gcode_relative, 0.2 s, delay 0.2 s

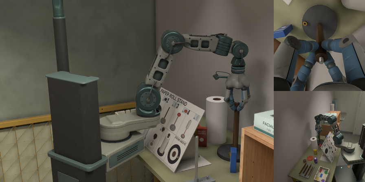R 446 -399 238, 1 -1 -100, 87 -49 1, 17, tips 0 -15 156, 19 0 156, 0 20 158, -16 0 155. Base. Camera -1121 -1092 808, 75 60 -28, 62 -78 -3

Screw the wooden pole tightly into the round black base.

G91 G1 X0.0 Y0.0 Z2.0 A0.0 B0.0 C0.0 S14.8
M100 (thumb) 0.0 -18.1 9.0
M100 (index) 30.2 -2.0 18.0
M100 (middle) -1.0 34.2 20.0
M100 (ring) -27.1 -2.0 16.0
